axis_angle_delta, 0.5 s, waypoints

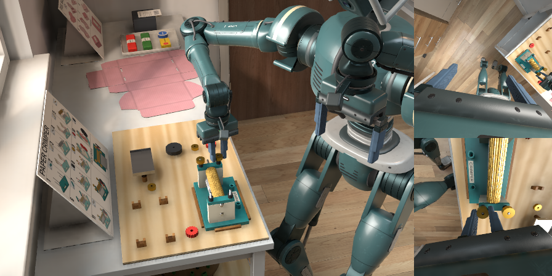R 313 -259 130, 0 -1 -100, 96 -27 0, 24. L 405 217 478, 0 0 -100, 0 -100 0, 110. Base. Camera 1103 657 1065, -51 -63 -58, -75 66 -4

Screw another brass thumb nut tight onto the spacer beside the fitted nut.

right position: 0.0 0.2 -0.1; rotation: 0.00 0.00 -1.00 63.4; gripper: 1.3
left position: 0.0 0.0 0.0
base: 0.0 0.0 0.0
